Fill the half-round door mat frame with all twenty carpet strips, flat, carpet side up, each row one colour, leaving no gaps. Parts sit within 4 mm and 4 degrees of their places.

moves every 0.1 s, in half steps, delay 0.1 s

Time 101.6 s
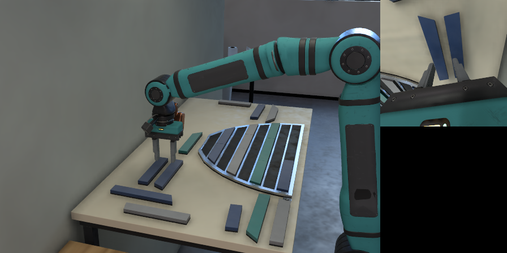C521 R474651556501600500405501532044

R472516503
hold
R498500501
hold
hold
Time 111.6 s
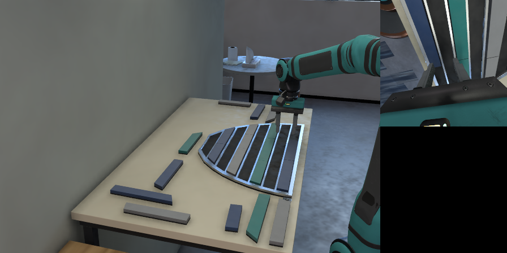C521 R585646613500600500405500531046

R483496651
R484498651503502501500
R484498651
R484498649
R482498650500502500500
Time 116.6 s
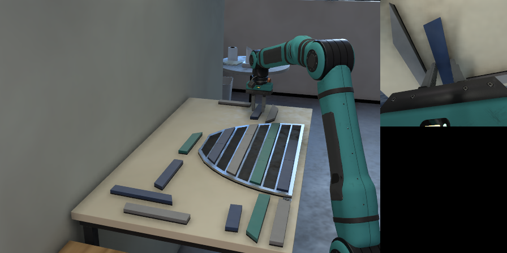C521 R576657697500600499406500535032

R510450475500468500500
R518458454501440502500
R527468436501414502500
R533476423500396500500
R535484419500388500500
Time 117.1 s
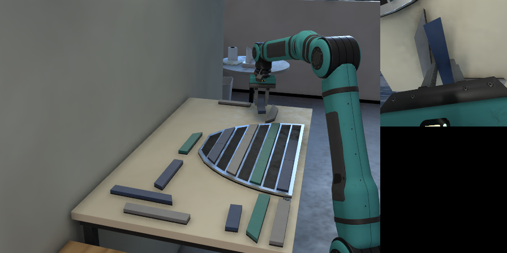C521 R579648689500600500400500495032

R533490418500386500500
R533494416500386500500
R533496416500386500500
R534496415500386500500
R533496417500384500500
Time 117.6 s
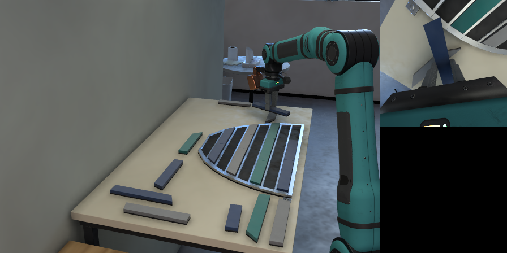C521 R586647670500600500441500420032

R533496416500384500500
R534496416497386499500
R535498416498386498500
R535498418498386500500
R535500417500386500500
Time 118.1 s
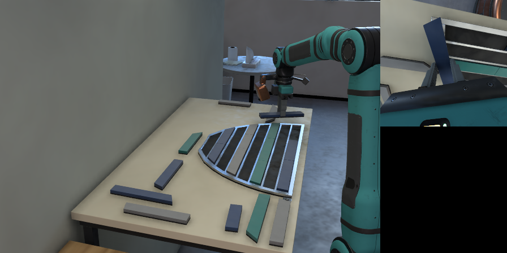C521 R594647652500600500526500403032

R532504418500388500500
R531508423500394500500
R527512434498408499500
R521514448499428498500
R514512463499452498500
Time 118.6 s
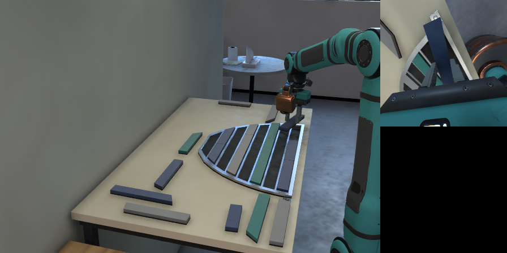C521 R601649636500600501588501452032

R509508478500472500500
R504502488500486500500
hold
hold
hold
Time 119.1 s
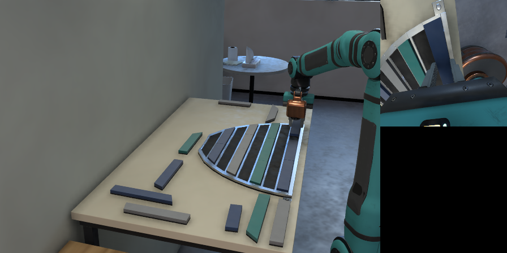C521 R602651632500600500595500469032

hold
R501498497
hold
hold
hold
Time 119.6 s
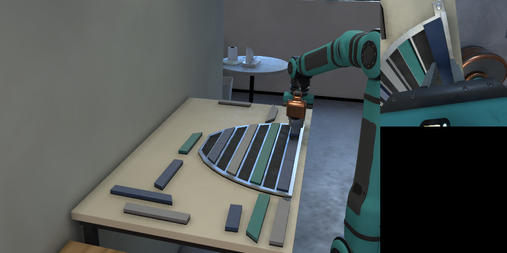C521 R602651632500600500595500469032

R501506497
R501514497
R501516496
R500512494
R499506492500500500500
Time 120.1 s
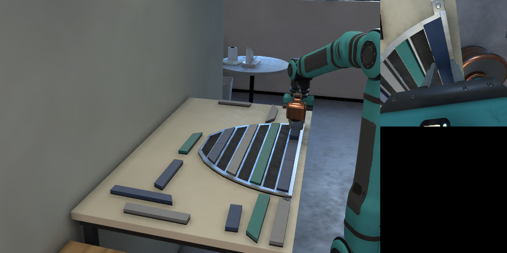C521 R602654632500600500595500469032

R499502492
R500500494
R501502496
hold
R499504498
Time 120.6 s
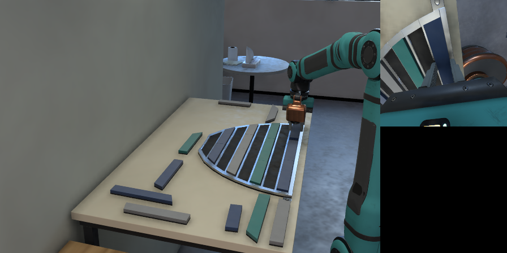C521 R602655631500600500595500469032

R499506498
R500508500
R502510499
R502510499
hold
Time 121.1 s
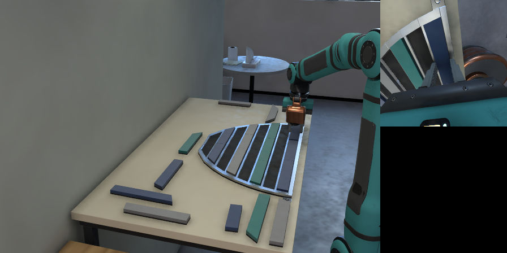C521 R602657631500600500595500469032

hold
hold
R501500497500500500514
R501500497500500500507
hold
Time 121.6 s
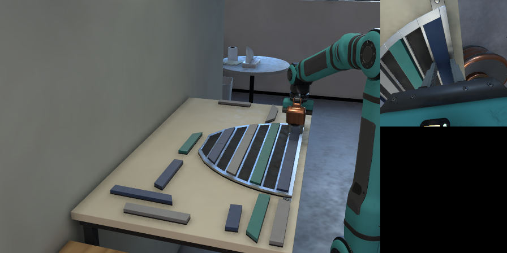C521 R602657631500600500595500469032

hold
hold
hold
hold
hold
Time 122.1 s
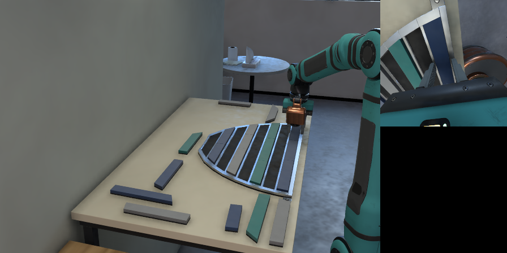C521 R602658631500600500595500469039

R499488498
R499474498
R498460488500500500507
R492450471
R483452436
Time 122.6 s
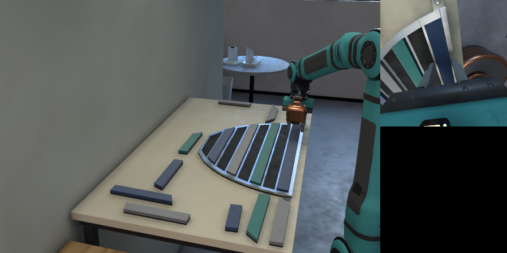C521 R602653630500600500595500469046

R471458400
R463470369
R458478354
R456488348
R455494346
